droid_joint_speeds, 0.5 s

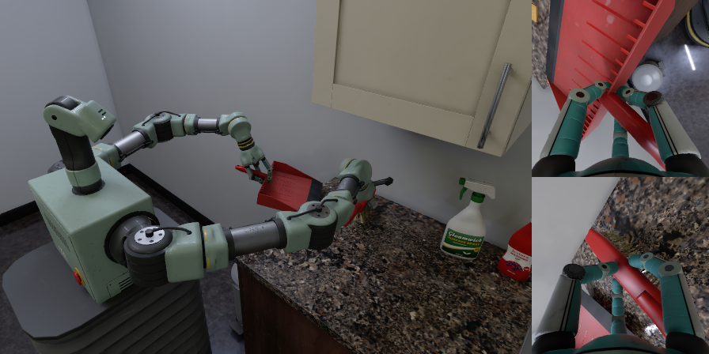R joints 86 31 -84 51 -117 61 -8, 789 -287 91, 61 13 -78, -77 -17 -62, 25, tips 0 -12 141, 23 9 146, -24 8 145. L joints 91 23 -90 76 -111 83 -153, 629 54 94, 18 -31 -93, -98 -1 -19, 1, tips 0 3 145, 13 -8 146, -6 -4 146. Torso joints 390. Camera -151 -753 810, 60 60 -53, 70 -71 -2

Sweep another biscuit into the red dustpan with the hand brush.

[-0.10, 0.02, -0.01, 0.14, -0.26, -0.20, 0.49, 0.92, 0.000, -0.003, 0.001, 0.001, 0.002, 0.000, 0.000, 0.000, 0.000, 0.06, -0.26, -0.14, -0.46, 0.04, 0.16, -0.27, 0.71, 0.000, 0.000, 0.000, 0.000, 0.000, 0.000, 0.000, 0.000, 0.000, 0.000]
